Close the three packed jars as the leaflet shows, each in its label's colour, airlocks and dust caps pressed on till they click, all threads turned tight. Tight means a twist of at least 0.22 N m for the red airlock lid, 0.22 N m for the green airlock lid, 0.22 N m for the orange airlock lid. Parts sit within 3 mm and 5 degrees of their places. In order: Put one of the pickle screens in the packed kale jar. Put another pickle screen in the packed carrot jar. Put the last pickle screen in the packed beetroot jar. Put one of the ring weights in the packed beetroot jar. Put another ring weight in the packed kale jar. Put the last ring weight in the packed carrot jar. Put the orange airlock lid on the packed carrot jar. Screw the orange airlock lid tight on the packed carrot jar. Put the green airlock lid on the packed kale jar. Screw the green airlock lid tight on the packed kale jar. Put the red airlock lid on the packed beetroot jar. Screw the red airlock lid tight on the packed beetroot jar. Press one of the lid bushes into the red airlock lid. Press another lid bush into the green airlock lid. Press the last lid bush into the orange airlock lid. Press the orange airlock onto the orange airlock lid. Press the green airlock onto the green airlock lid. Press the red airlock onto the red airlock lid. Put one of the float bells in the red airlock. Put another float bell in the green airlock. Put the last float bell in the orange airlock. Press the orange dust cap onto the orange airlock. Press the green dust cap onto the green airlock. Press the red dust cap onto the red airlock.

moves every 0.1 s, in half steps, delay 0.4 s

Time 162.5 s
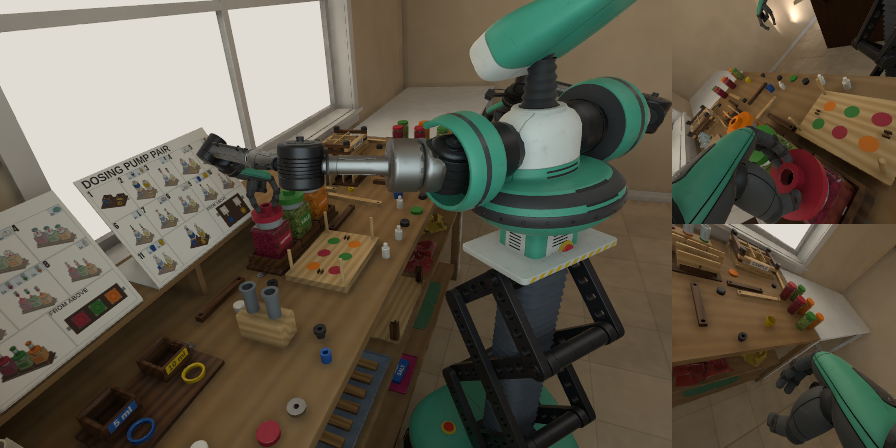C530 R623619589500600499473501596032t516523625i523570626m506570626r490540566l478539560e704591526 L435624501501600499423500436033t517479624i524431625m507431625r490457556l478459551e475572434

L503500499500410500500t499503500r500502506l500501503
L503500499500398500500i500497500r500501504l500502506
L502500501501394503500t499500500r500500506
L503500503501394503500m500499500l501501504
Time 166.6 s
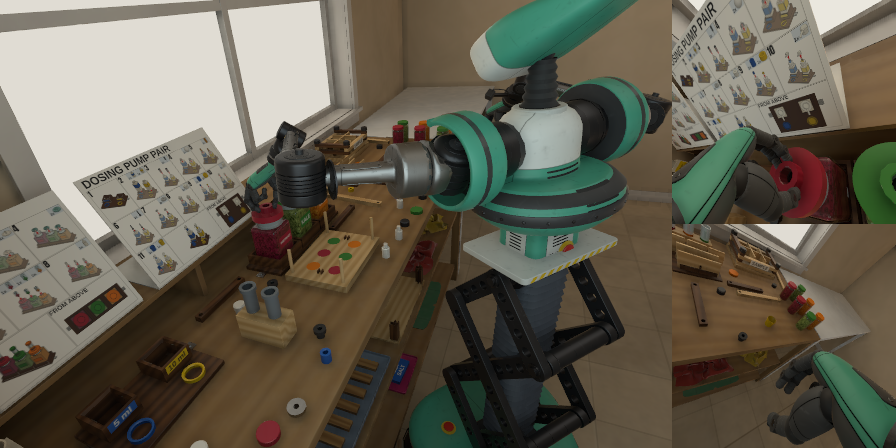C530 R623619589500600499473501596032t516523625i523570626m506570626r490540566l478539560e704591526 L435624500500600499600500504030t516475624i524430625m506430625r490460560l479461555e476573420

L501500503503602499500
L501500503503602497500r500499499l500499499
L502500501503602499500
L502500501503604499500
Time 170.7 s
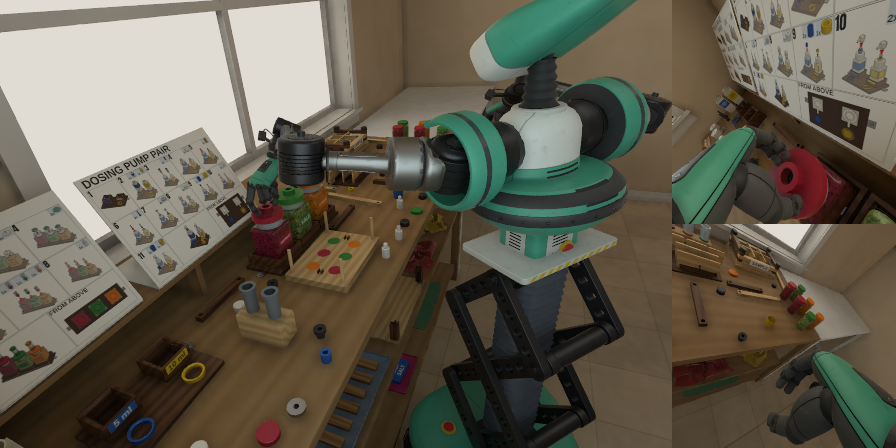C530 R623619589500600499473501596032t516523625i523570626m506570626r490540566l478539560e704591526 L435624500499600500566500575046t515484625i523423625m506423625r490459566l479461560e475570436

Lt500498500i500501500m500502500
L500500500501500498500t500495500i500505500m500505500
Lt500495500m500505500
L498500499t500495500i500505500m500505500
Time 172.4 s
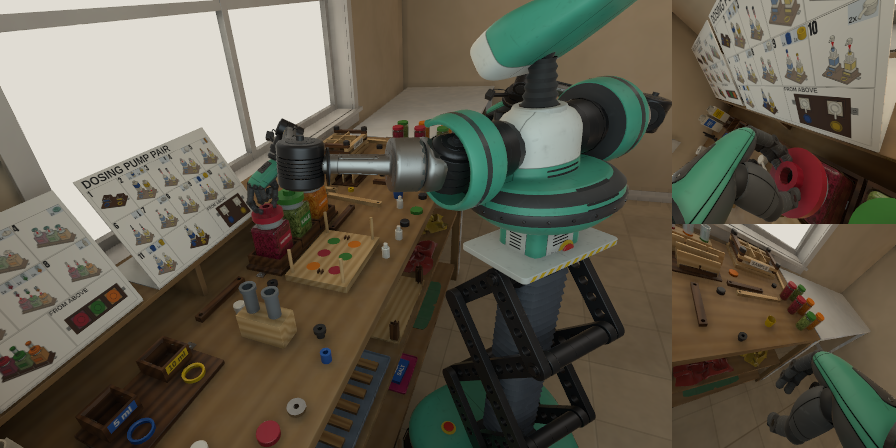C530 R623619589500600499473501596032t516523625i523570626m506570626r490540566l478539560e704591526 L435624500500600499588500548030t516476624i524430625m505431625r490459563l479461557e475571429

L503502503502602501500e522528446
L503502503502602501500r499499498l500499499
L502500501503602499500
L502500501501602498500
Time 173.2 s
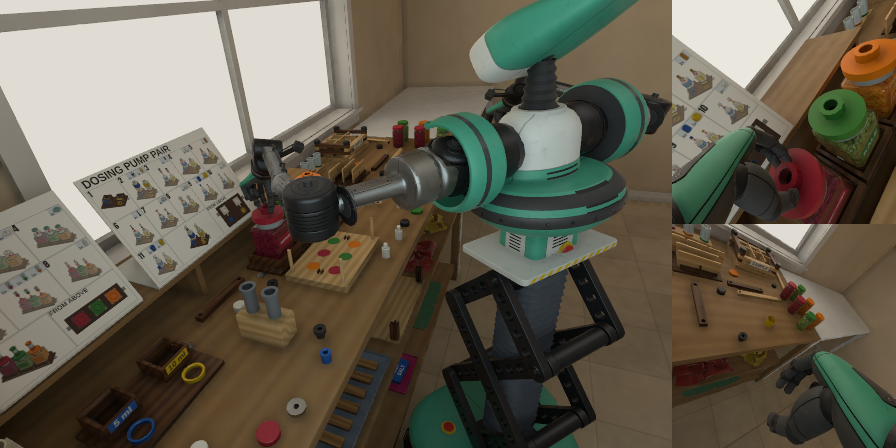C530 R623619589500600500473500596032t516523625i523570626m506570626r490540566l478539560e704591526 L435625500500600499557499418030t514476624i523431625m505431625r490459557l479459552e481581402

L502498501502600501500
L503496499502584501500t494472490m501511496r500499499
L504498499501562498500t490473491
L504498499500536500500t487473491m502510496
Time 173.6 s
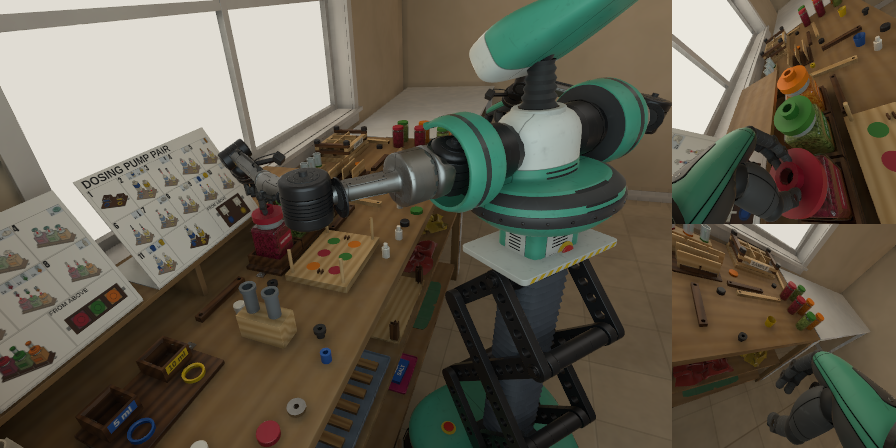C530 R623619589500600500473500596032t516523625i523570626m506570626r490540566l478539560e704591526 L434625500500600499489499401029t518476624i523430625m505433625r490458556l478458551e478578410

hold
Lt485473490
Lt484473490
Lt492480494i500512497m501507497
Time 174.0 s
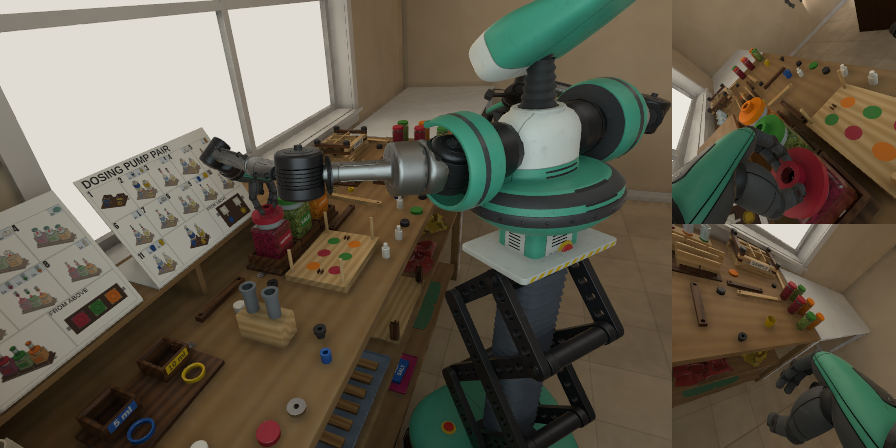C530 R623619589500600499473501596032t516523625i523570626m506570626r490540566l478539560e704591526 L434625501500600500436500423027t525474624i523430625m504434625r490457556l478458551e475573427

L503496499498504499500t495493499i500504499m501502499
L500496500t500501500i500499500m500499500
Li499499500m500498500
L502496501t499502500i499498500m500498500
Lt499502500i500498500m500497500
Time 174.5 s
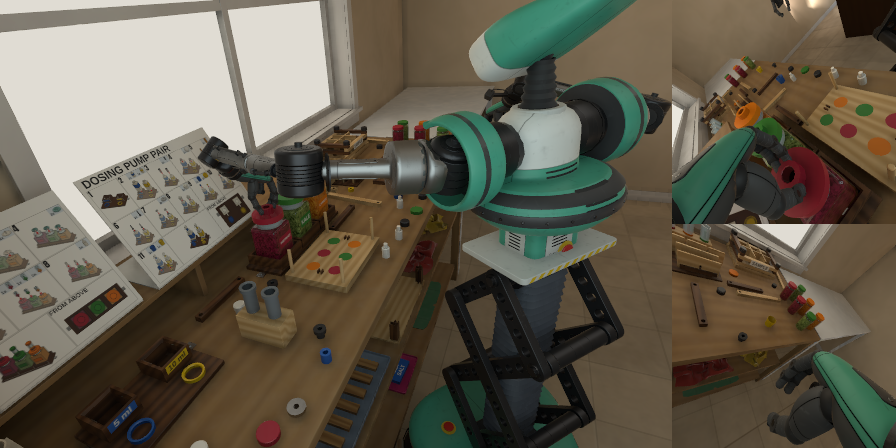C530 R623619589500600499473501596032t516523625i523570626m506570626r490540566l478539560e704591526 L434625501500600501432501427027t525475624i523430625m504435625r490457556l478458551e475573429

Lt498505500i500495500m500493500r500501501l500501501
Lt493507500i501495500m501491500r500503503l501502503
Lt492505500r500502506l501502505
Lt493500500i501501500m502498501r500501504
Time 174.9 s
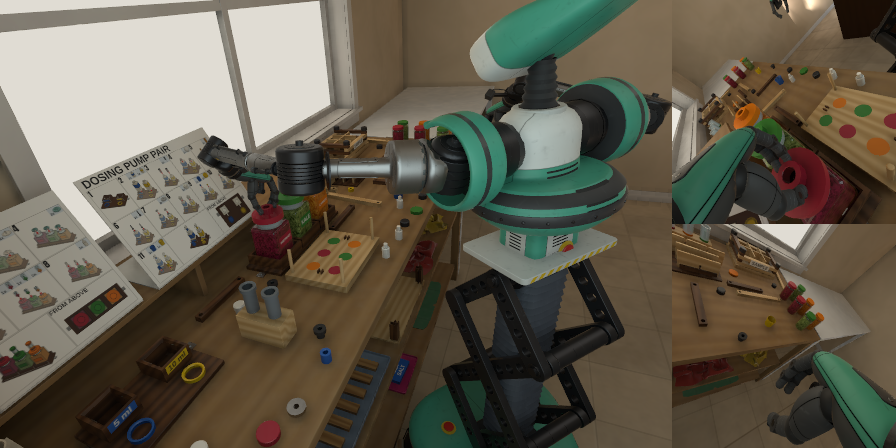C530 R623619589500600499473501596032t516523625i523570626m506570626r490540566l478539560e704591526 L434625501500600500431500428032t526477624i523428626m504432625r490457556l478458551e475572430

L499490497t496503500i500497500m501495501r500500503
L498476499m501496500r500499504l500500502
L504462499500492500500t498504500i500496500
L513452498500482500500l500500502
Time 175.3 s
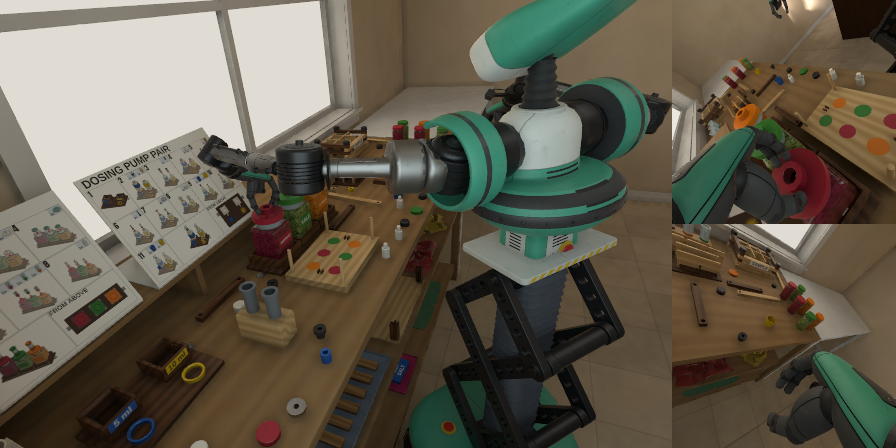C530 R623619589500600499473501596032t516523625i523570626m506570626r490540566l478539560e704591526 L434625501500600500431500428045t520484624i523423626m505424625r490460559l479460554e475572430

L519452493500472500500r500500502l500500502
L526460492500468500500
L530470491500466500500r500501501
L534472492500466500500
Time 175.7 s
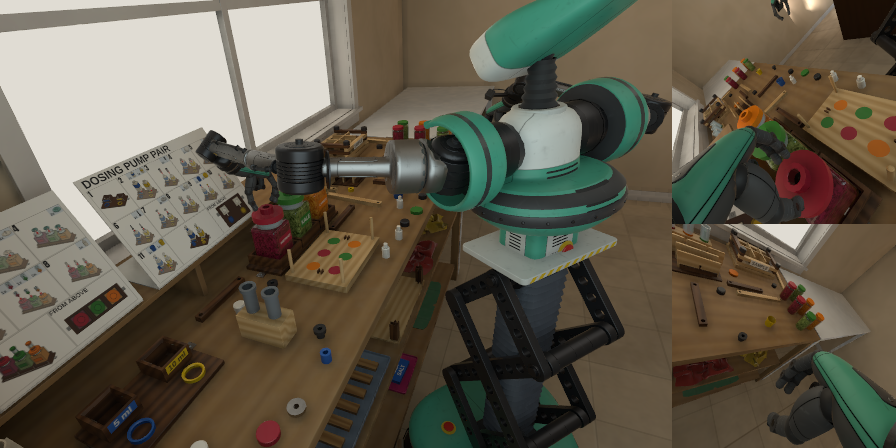C530 R623619589500600499473501596032t516523625i523570626m506570626r490540566l478539560e704591526 L434620501500600500432500427051t516486625i523420626m506420625r490459564l479461557e475572429

L537472491500472500500
L539474491500482500500
L527482494500492500500
L514492496
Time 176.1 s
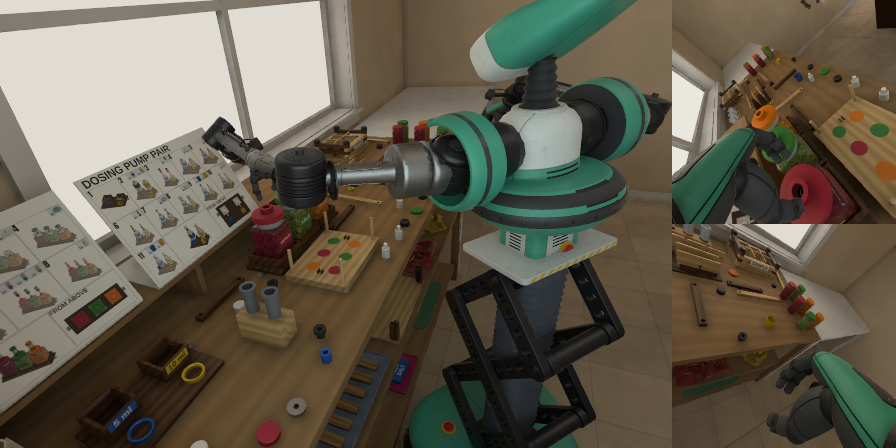C530 R623619589500600499473501596032t516523625i523570626m506570626r490540566l478539560e704591526 L439612499500600500450500414053t515487625i524420626m506420625r490459566l478461559e476573417

L503498499
hold
hold
B500499503
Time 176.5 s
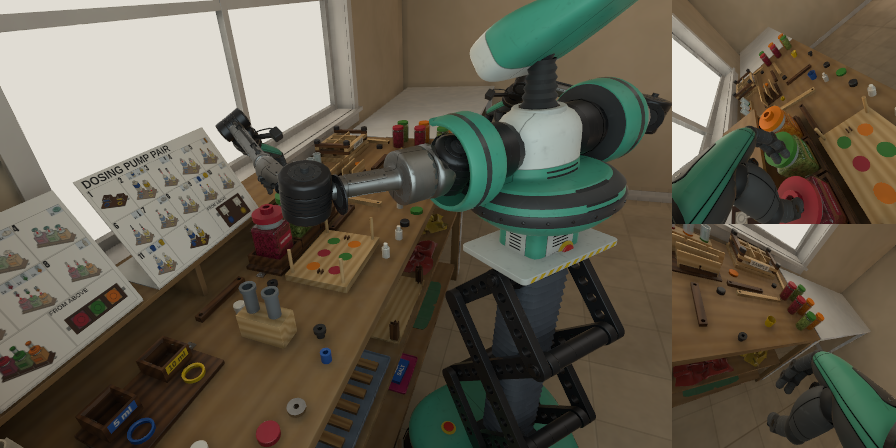C530 R623619589500600499473501596032t516523625i523570626m506570626r490540566l478539560e704591526 L446607498499600500463500407053t515487625i524420626m506420625r490460566l478461559e478576409

B501497512
B503495524
B505492537
B506489548
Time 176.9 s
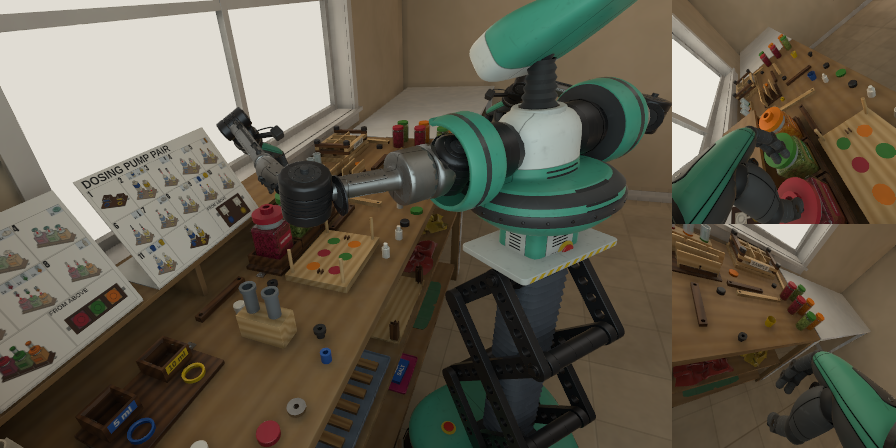C530 R623619589500600499473501596032t516523625i523570626m506570626r490540566l478539560e704591526 L446607498500600500463500407053t515487625i524420626m506420625r490460566l478461559e478576409

B507487558
B508486566
B509484573
B509483578
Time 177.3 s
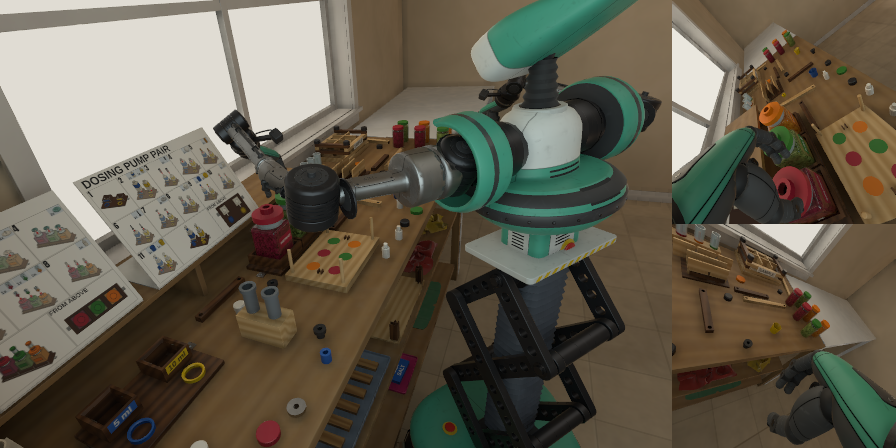C530 R616619592500600500467500594032t516523625i523570626m506570626r490540566l478539560e700591534 L445607489500600500469500405053t515487625i524420626m506419625r490460566l478461559e483576403

B510482580
B510482580
B510483579
B510484575
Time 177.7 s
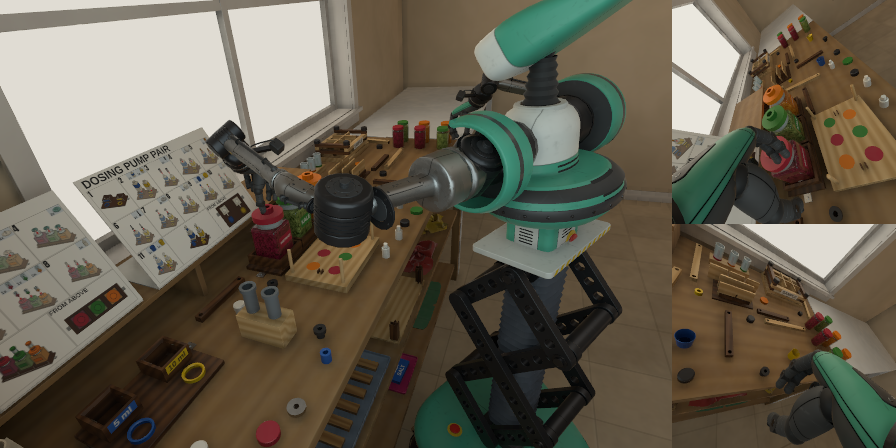C530 R593619598500600499450500587032t516523625i523570626m506570626r490540566l478539560e686591557 L444607466500600500487500401053t515487625i524420626m506419625r490460566l478461559e497576388

B509485569
B507486561
B506489552
B505491542
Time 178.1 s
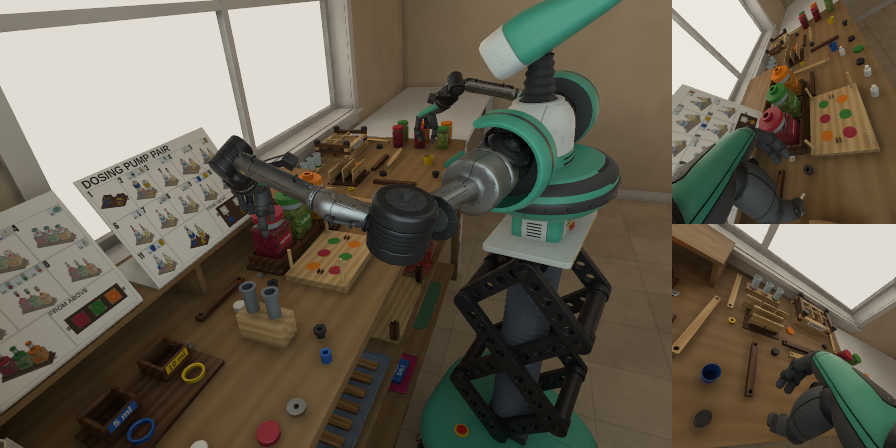C530 R564619600500600499431501573032t516523625i523570626m506570626r490540566l478539560e664591581 L449607437500600500510500400053t515487625i524420626m506419625r490460566l478461559e519576372

B503493530
B502496517
hold
hold
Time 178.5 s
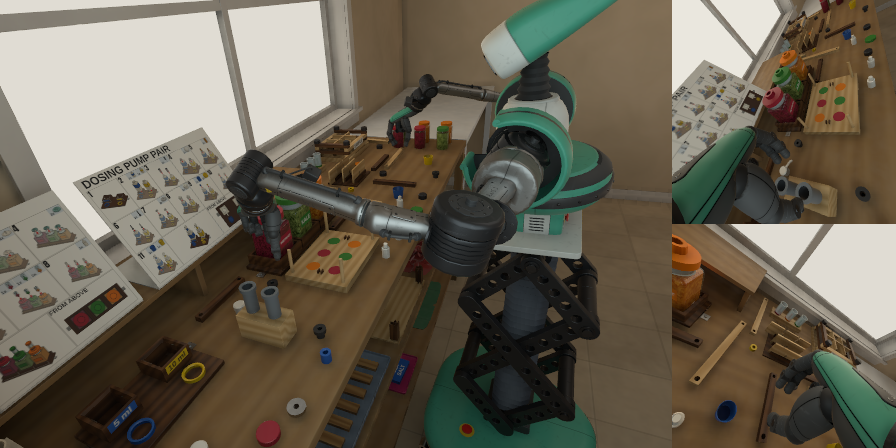C530 R541619596500600499419501559032t516523625i523570626m506570626r490540566l478539560e643591596 L458607415500600500528500404053t515487625i524420626m506419625r490460566l478461559e538576365

hold
hold
hold
hold
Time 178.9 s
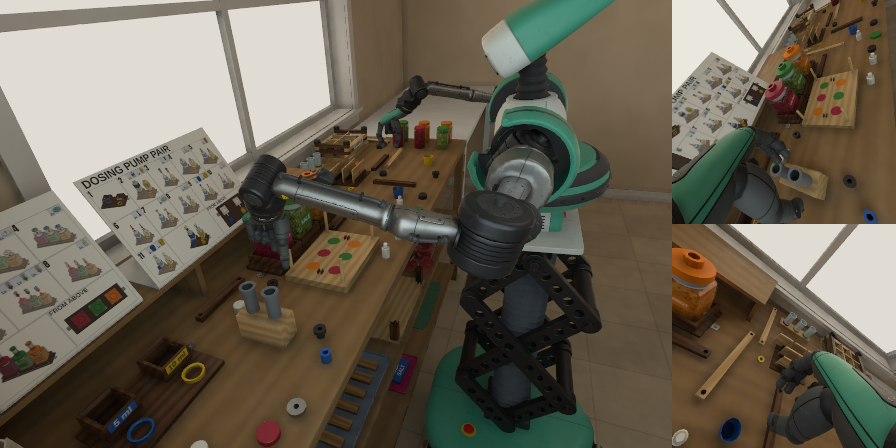C530 R534619594500600499416501554032t516523625i523570626m506570626r490540566l478539560e636591600 L461607408500600500533500406053t515487625i524420626m506419625r490460566l478461559e544576363

hold
hold
L509518505500494500500
L519536512500488500500
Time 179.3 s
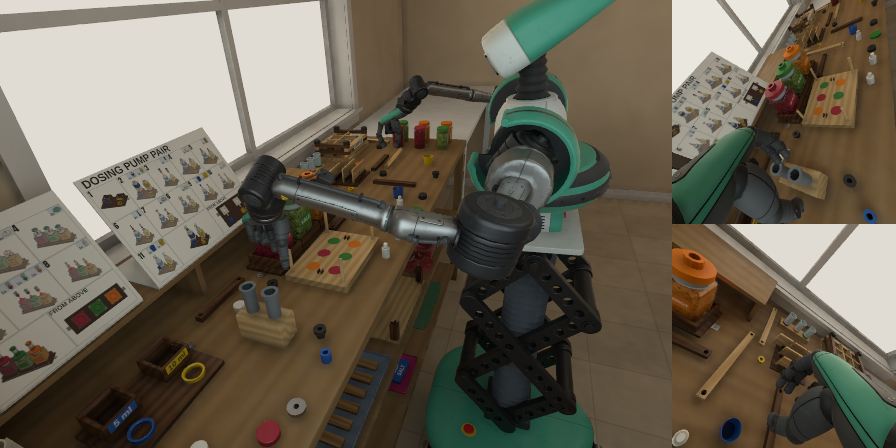C530 R534619594500600499416501554032t516523625i523570626m506570626r490540566l478539560e636591600 L461607408500600500533500406053t515487625i524420626m506419625r490460566l478461559e544576363

L529556516500480500500
L531564516500472500500
L529568516500468500500
L523566514502466501500
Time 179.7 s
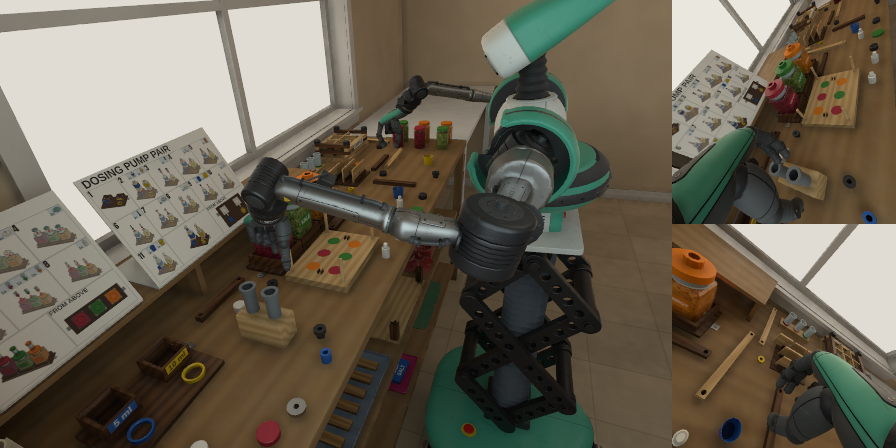C530 R534619594500600499416501554032t516523625i523570626m506570626r490540566l478539560e636591599 L462609409500600500536500407053t515487625i524420626m506419625r490460566l478461559e545577362

L519566512502466501500
L518566510500466500500
L514570509500466500500e527518494
L512574508500468500500e518510495
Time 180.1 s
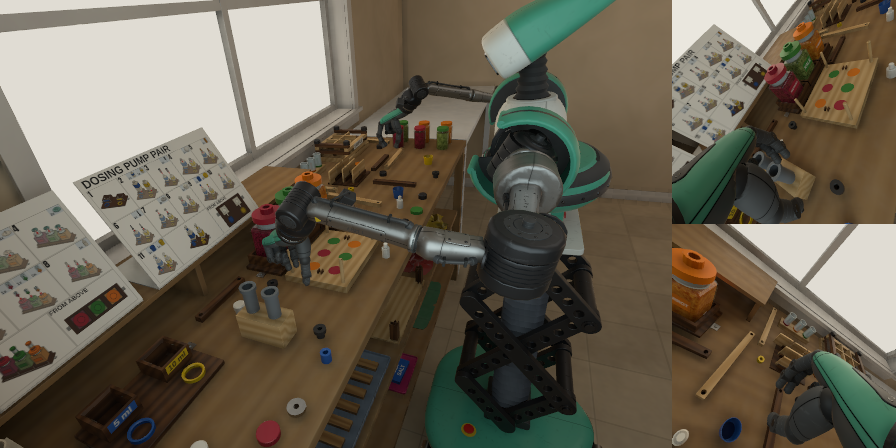C530 R534619594500600499416501554032t516523625i523570626m506570626r490540566l478539560e636591599 L468624412500600500557500418053t515487625i524420626m506419625r490460566l478461559e556583358

L509574505500472500500e511504497
L508572502500478500500e504502499
L503560503
L502548501500496500500
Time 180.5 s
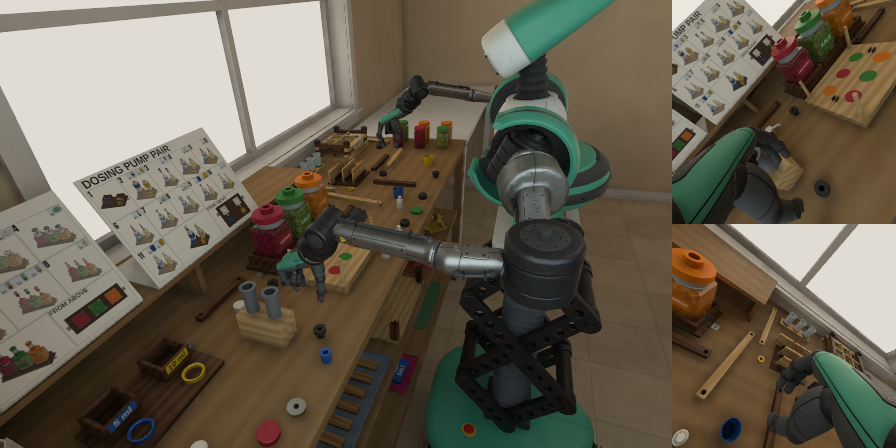C530 R534619594500600499416501554032t516523625i523570626m506570626r490540566l478539560e636591599 L471637414500600500573500432053t515487625i524420626m506419625r490460566l478461559e560586356

L501526498
hold
L500500500
hold
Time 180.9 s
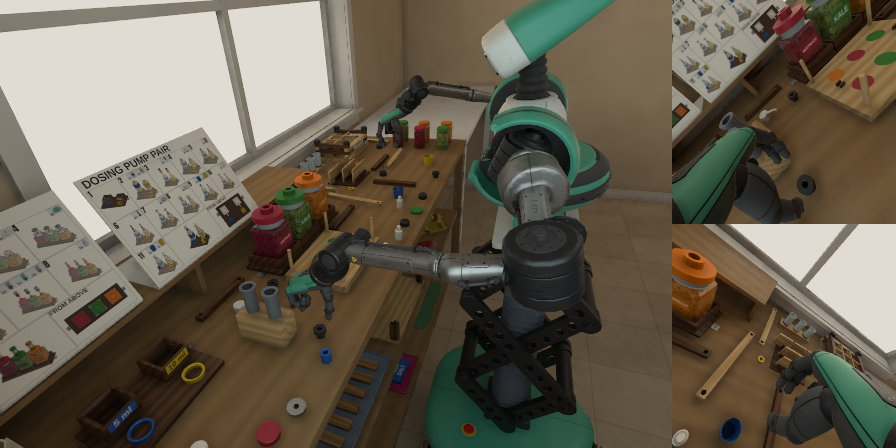C530 R534619594500600499416500554032t516523625i523570626m506570626r490540566l478539560e636591599 L472651415500600500581500441053t515487625i524420626m506419625r490460566l478461559e561586356

L500502500t500497500i500503500m500502500
L500512500t500495500i500505500m500505500
L502526501i500505500
L503536499501500503500t500495500i500505500m500505500
L501538498t500496500i500506500m500504500
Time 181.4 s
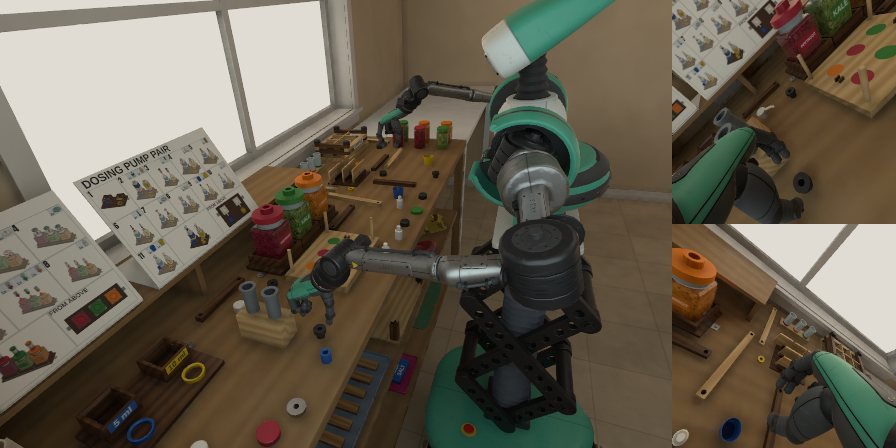C530 R534619594500600499416501554032t516523625i523570626m506570626r490540566l478539560e636591599 L472653415500600500581500442053t515487625i524420626m506420625r490460566l478461559e560586356

L501534498t500496500i500506500m500504500
L500524500t500496500i500506500m500504500
L500512500t500495500i500506500m500504500
L500504500t500495500i500506500m500504501
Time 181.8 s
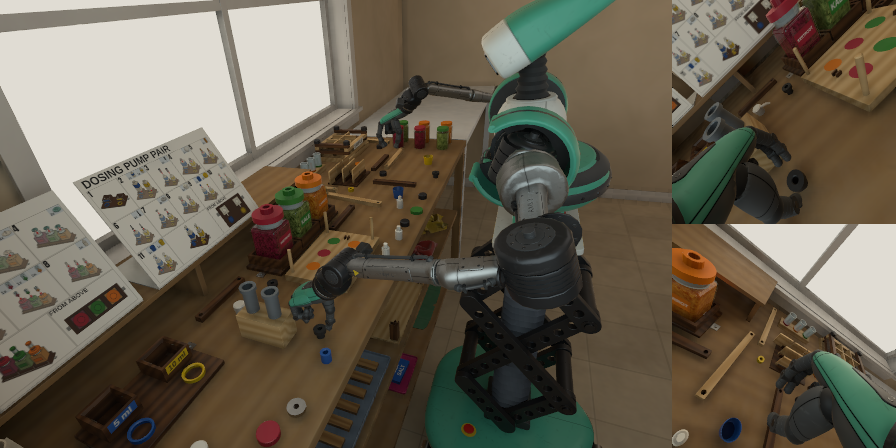C530 R534619594500600499416501554032t516523625i523570626m506570626r490540566l478539560e636591599 L472659415500600500581500441041t515482625i524426626m506425625r490460566l478461559e559585357

L500500500t500495500i500506500m500504501
Lt500495500i500504500m500505500
Lt500500499i500501500m500506500
Lm500506499
